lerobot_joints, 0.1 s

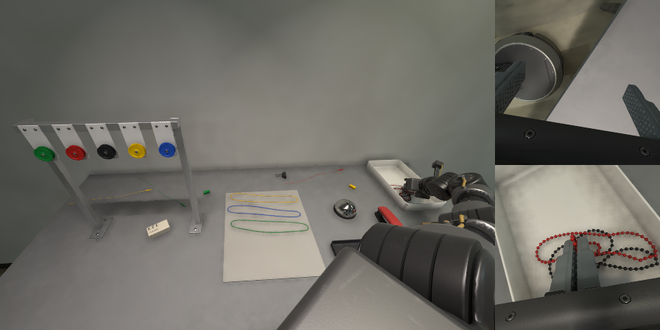R joints 149 122 -110 36 -43 -11 -139, 145 -1001 42, 43 -61 -67, -81 -58 0, 3. L joints 135 46 -130 123 -70 22 -130, 440 340 255, 0 0 -100, 94 -34 0, 110. Torso joints 729. Base. Camera 115 -58 639, 60 -53 -60, -67 -75 0
{"right_j1.pos": 148.7, "right_j2.pos": 121.6, "right_j3.pos": -109.6, "right_j4.pos": 35.5, "right_j5.pos": -42.7, "right_j6.pos": -10.8, "right_j7.pos": -138.5, "right_grip.pos": 2, "left_j1.pos": 134.7, "left_j2.pos": 45.9, "left_j3.pos": -129.6, "left_j4.pos": 122.7, "left_j5.pos": -69.9, "left_j6.pos": 22.2, "left_j7.pos": -130.1, "left_grip.pos": 100, "t1.pos": 728.7, "forward.pos": 0.0, "left.pos": 0.0, "turn_left.pos": 0.0}

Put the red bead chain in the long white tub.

{"right_j1.pos": 149.4, "right_j2.pos": 121.1, "right_j3.pos": -110.7, "right_j4.pos": 33.9, "right_j5.pos": -42.6, "right_j6.pos": -10.3, "right_j7.pos": -138.8, "right_grip.pos": 0, "left_j1.pos": 134.7, "left_j2.pos": 46.0, "left_j3.pos": -129.6, "left_j4.pos": 122.7, "left_j5.pos": -69.9, "left_j6.pos": 22.2, "left_j7.pos": -130.1, "left_grip.pos": 100, "t1.pos": 728.7, "forward.pos": 0.0, "left.pos": 0.0, "turn_left.pos": 0.0}
